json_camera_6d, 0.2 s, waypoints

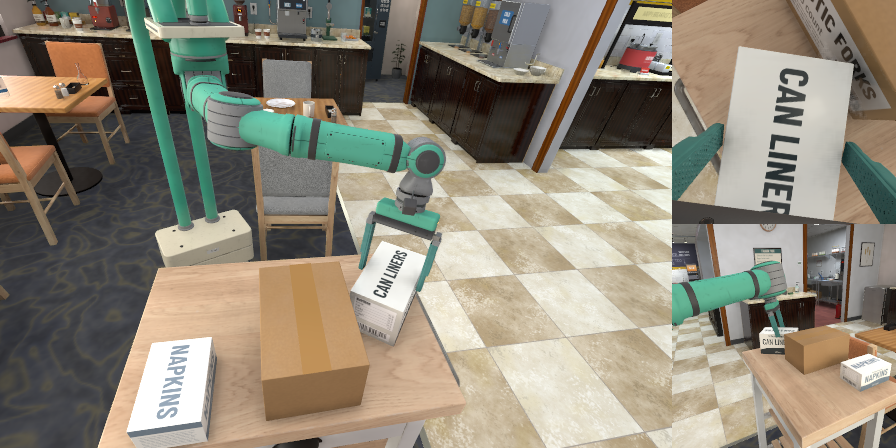R 126 115 787, -18 90 39, -89 -31 32, 128. Camera 1546, 7 -81 -59
{"arm": {"position": [0.126, 0.115, 0.787], "rotation": [-0.413, 0.293, -0.863, -0.894, -0.312, 0.322], "gripper": 0.128}}

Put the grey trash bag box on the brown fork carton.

{"arm": {"position": [0.124, 0.136, 0.802], "rotation": [-0.413, 0.292, -0.863, -0.894, -0.310, 0.323], "gripper": 0.128}}
